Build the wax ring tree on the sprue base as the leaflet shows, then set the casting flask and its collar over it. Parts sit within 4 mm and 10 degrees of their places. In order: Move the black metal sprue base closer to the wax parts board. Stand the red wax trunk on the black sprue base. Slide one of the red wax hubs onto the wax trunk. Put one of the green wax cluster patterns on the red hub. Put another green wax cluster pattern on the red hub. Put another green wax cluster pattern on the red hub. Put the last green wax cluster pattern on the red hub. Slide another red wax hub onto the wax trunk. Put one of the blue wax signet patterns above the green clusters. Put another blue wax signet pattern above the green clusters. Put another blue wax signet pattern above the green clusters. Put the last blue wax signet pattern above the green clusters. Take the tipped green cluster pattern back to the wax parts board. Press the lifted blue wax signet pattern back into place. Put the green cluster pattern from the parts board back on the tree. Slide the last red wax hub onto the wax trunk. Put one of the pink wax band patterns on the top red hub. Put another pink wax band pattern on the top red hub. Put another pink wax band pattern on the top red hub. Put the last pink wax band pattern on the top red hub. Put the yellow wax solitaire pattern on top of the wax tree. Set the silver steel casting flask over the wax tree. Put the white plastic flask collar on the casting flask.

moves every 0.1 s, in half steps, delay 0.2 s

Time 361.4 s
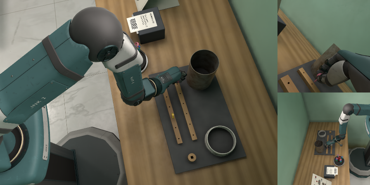C568 R524720346536591519578459548000t515540624i524551625m506553625e478595315

R468478506472478494500
R466480505473476492500
R466482505473476492500
R468484506472476494500
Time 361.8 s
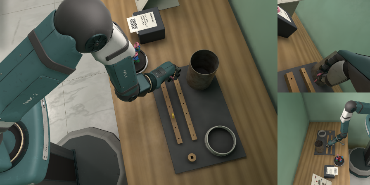C568 R518715346539592508568465565000t515540624i524551625m506553625e473587316

R469486506472476494500
R468488506472474494500
R468488506474474494500
R469490506474474494500
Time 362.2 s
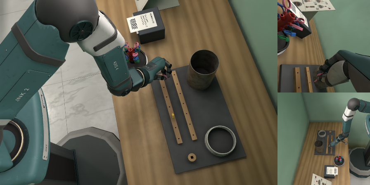C568 R511712347544590497552477582000t515540624i524551625m506553625e468581317

R471490508474474494500
R471492506474474496500
R471492506474474496500
R471494506474472496500
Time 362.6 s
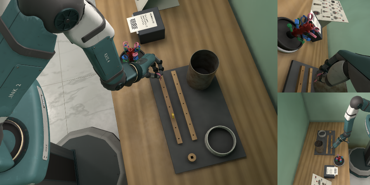C568 R505710348550586489534492594000t515540624i524551625m506553625e463576319

R471494506476472496500
R473496506476472496500
R475496506476472496500
R475496506476472498500
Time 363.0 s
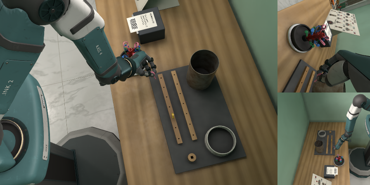C568 R499708349557581484511512599000t515540624i524551625m506553625e459573320

R475496506476472498500
R475496506476470498500
R475498506478470498500
R477498506478470498500
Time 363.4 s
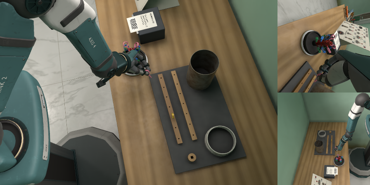C568 R494707350562577483493527596000t515540624i524551625m506553625e455570320

R477498506478470498500
R480498505478470500500
R479498507478470500500t502508497
R479498507480470499500
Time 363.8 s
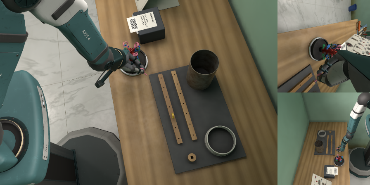C568 R489707351567573485472543586000t515540624i524551625m506553625e451568321

R479498507480468499500
R481498507480468501500
R481498507480470501500
R481500507482468501500
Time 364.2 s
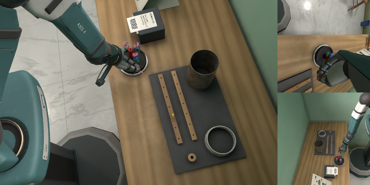C568 R485706352570570490454556569000t515541624i524551625m506553626e448566322

R483498509482468501500
R483498509482468501500
R483498507484466501500
R485498507484466501500
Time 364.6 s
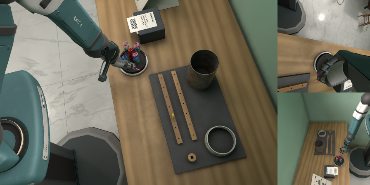C568 R482706354572570498440564548000t515541624i524551625m506553626e446566323

R485498509484468503500
R487498509484468503500
R487498509486466503500
R487496509486466503500
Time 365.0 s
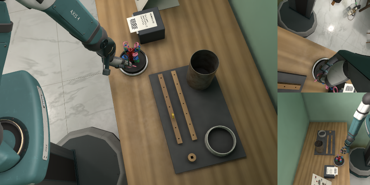C568 R478705356570571507430567523000t515541624i524551625m506553626e444565325

R487496509486466503500
R489498509486464503500
R489498511488464503500
R489498511488466505500
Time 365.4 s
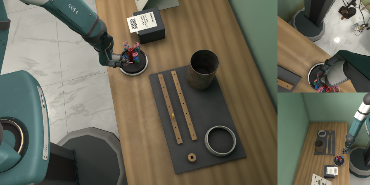C568 R475705358566573517426567497000t515541624i524551625m506553626e443565326

R491498511488466505500
R493498512490466505500
R493498512490466505500
R493498514489466507500
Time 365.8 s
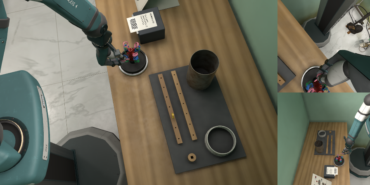C568 R473705362556578528429563468000t515541624i524551625m506553626e442566327

R495500514492470505500
R499502514494476506500
R501504510496482504500
R503506508498488502500
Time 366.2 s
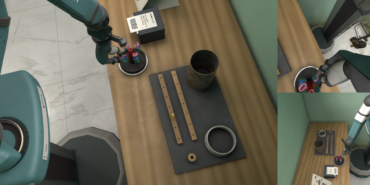C568 R471705365546582534436557449000t515541624i524551625m506553626e442568329

R502506504
R502502502
hold
hold
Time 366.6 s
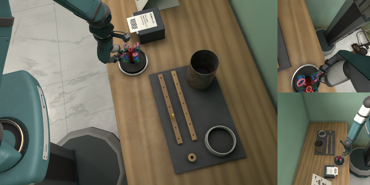C568 R471706366543583536438556445000t515541624i524551625m506553626e442569330

R502502502500508500500
R504506506500512498500
R504508506500508498500
R502506502
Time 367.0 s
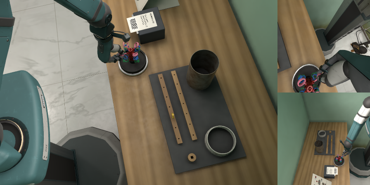C568 R472706367545583534436556448000t515541624i524551625m506553626e442570330

R500504500
R500504502500500500500
R500504502
R502502502
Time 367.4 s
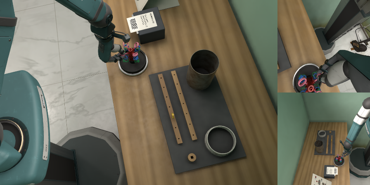C568 R472708367545583533435556449000t515541624i524551625m506553626e443571331

hold
R504502500
hold
hold
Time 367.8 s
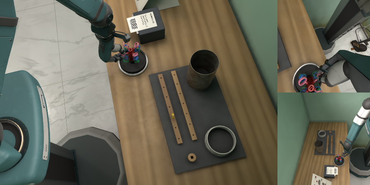C568 R473708368545583533435556449000t515541624i524551625m506553626e443571332

hold
R502500500500498500500t501509497i499497499m500495497
R504502500500494500500t501510497m500494497
R506502500500492500500
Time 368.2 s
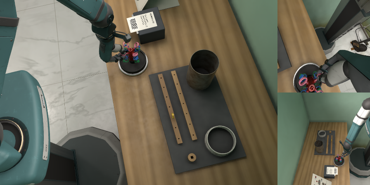C568 R473708368545583534436556448000t515541624i524551625m506553625e443572332

R506502500500494500500
R504504500
hold
hold
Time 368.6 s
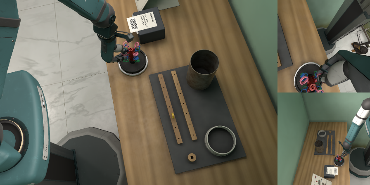C568 R474709368544583535437556446000t515541624i524552626m507553625e444572332

hold
hold
hold
Rt501497500i500503501m499500500
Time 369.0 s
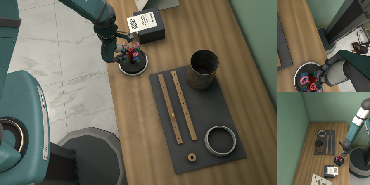C568 R474709368544583535437556446000t515541624i524552626m507553625e444572332

Rt502498499
hold
Rt502498499i500503500
Rt501495500m500500499
Rt499493501i499503500
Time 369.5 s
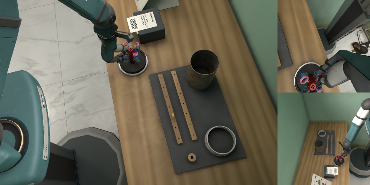C568 R474709368544583535437556446000t517539623i524554627m506553625e444572332

Rt497491501i499499499
Rt497492501i498497499
Ri498496499
Ri498497498
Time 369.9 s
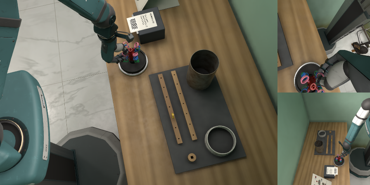C568 R474709368544583535437556446008t516532624i524556626m506553625e444572332

Ri499498499
Ri499499499
hold
hold
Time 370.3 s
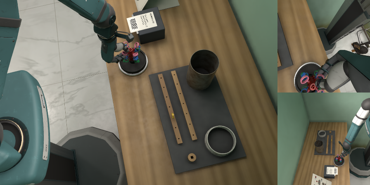C568 R474709368544583535437556446010t514528624i521552624m506553625e444572332

hold
hold
hold
hold
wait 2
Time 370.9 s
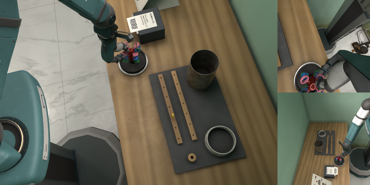C568 R474709368544583535437556446010t514528624i521552624m506553625e444572332

hold
hold
hold
hold
hold
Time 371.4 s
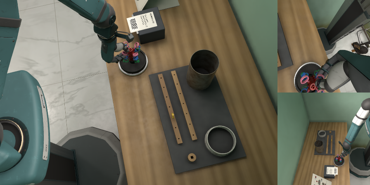C568 R474709368544583535437556446010t514528624i521552624m506553625e444572332

hold
hold
hold
hold
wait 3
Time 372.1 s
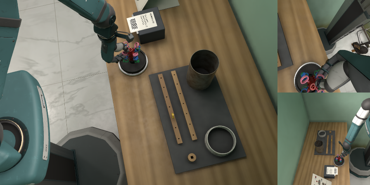C568 R474709368544583535437556446010t514528624i521552624m506553625e444572332

hold
hold
hold
hold
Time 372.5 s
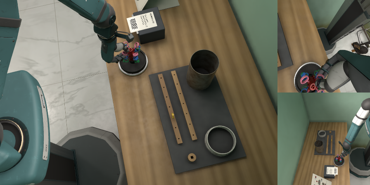C568 R474709368544583535437556446010t514528624i521552624m506553625e444572332

hold
hold
hold
R498498498
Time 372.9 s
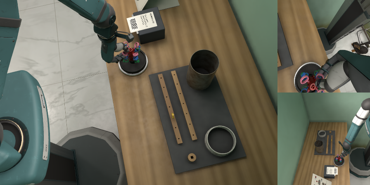C568 R474709368544583535437556446010t514528624i521552624m506553625e444572332

R496496496
R494496496500498500500
R492496493
R489490491
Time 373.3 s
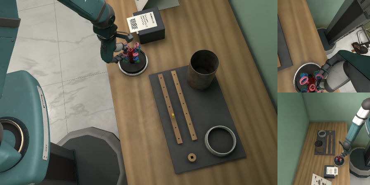C568 R473708368543583536438556445010t514528624i521552624m506553625e444572331

R487484489
R483478485500498500500
R481474485
R483472487500498500500
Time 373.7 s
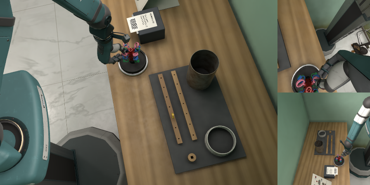C568 R470705365543583536439556445010t514528624i521552624m506553625e441568329

R487468489500498500500
R491468491
R492472493
R496484496
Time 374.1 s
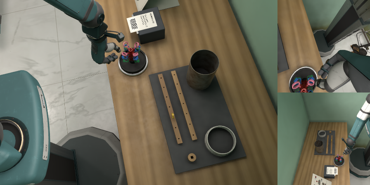C568 R467699363543583537439556444010t514528624i521552624m506553625e438562325

hold
R500500500
hold
Rt501502500i503512501m500511501
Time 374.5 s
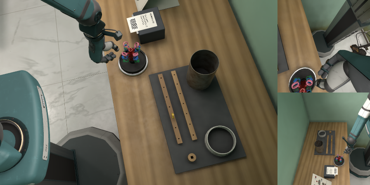C568 R467697362543583537439556444010t514528624i521552624m506553625e437561323

R504500504500506500500
R509502511500514500500
R513502515500524498500
R513500517500532498500
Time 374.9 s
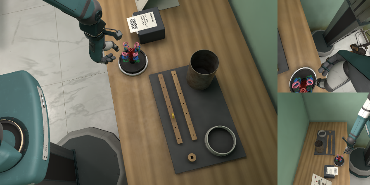C568 R468697364546583533435556449019t515529624i524563625m506563625e437562324

R511500515500536498500
R509502515500536498500
R511502515500538498500
R509500513500538498500
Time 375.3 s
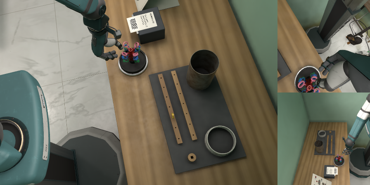C568 R470697366553582522426557465019t515529624i524564625m506564626e438564326

R509500513500538498500
R509500513500538498500
R509502511500538498500
R511502511500536498500
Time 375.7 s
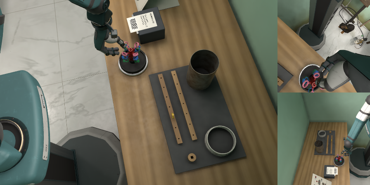C568 R473697368558581505420558488019t515529624i524564625m506564626e439566328

R511500511500536498500
R509498511500538498500
R509500511500538498500
R511500511500538498500
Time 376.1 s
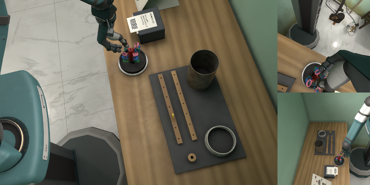C568 R475697371558580487421559513019t515529624i524564625m506564626e441568330

R511500511500538498500
R511498509500538498500
R511498509500536498500
R511500509500536498500
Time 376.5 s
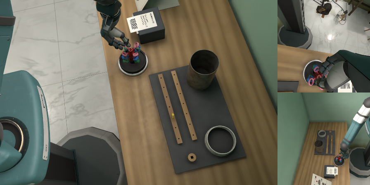C568 R477697372552580471428560535019t515529624i524564625m506564626e442570331

R513500509500538498500
R513498509500538498500
R512500507500538498500
R512500507500538498500
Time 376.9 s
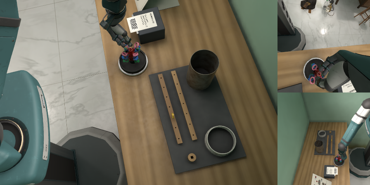C568 R479697374544580459440560552019t515529624i524564625m506564626e444573332

R514500507500538498500
R514500507500538498500
R514500507500536498500
R514500507500536498500
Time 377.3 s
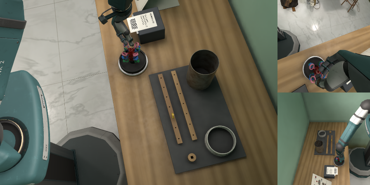C568 R481697375531579448458561567019t515529624i524564625m506564626e446575333

R514500507502538498500
R514500507502538498500
R514500507500538500500
R514502507500538500500
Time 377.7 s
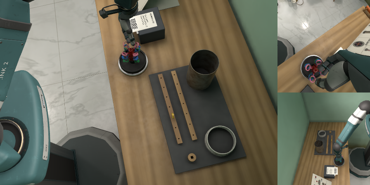C568 R484697376516580442479560577019t515529624i524564625m506564626e449577333

R514502507500538498500
R514502505502536498500
R514502505502536498500
R514504507500538500500
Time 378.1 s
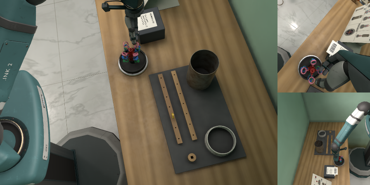C568 R486697378499580440501560580019t515529624i524564625m506564626e451579333

R514506507500538500500
R514504507502538500500
R512506505502538500500
R512506507502536500500
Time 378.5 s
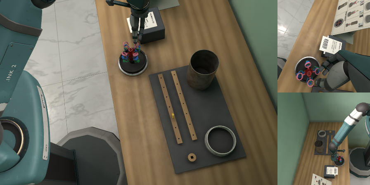C568 R488698379482580443524560576019t515529624i524564625m506564626e453581333

R514508507500536500500
R512508507500538500500
R510510505502538498500
R510512505502536498500
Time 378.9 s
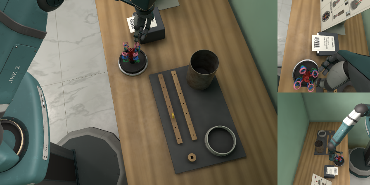C568 R490700381467580450545560567019t515529624i524564625m506564626e455584333

R508512503500532500500
R504512502500526500500
R500512500502518500500
R498510498502510500500
